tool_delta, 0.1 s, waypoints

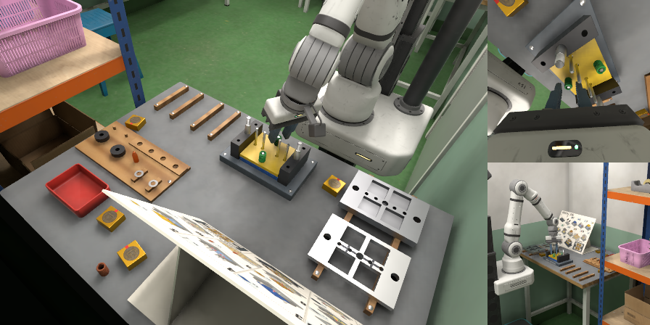R 110 471 521, -10 97 24, -91 0 -42, 27. Camera 545, 4 74 67, 100 -6 0

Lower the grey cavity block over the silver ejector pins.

R496495458497500490521
